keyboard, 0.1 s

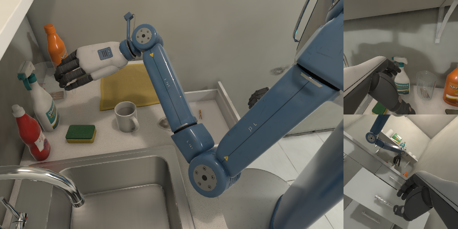R 484 900 930, -79 60 -14, -59 -80 -11, 30, tips 21 41 177, 30 92 178, 6 92 178, -18 93 173, -39 95 156. L -301 497 691, -57 76 31, 74 31 60, 132, tips 22 10 177, 30 -143 178, 6 -144 178, -18 -144 173, -39 -138 150. Camera 989, 2 71 70, 100 -3 0

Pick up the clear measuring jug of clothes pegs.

L> a2 f3 w9 i2 q3 j1 x1
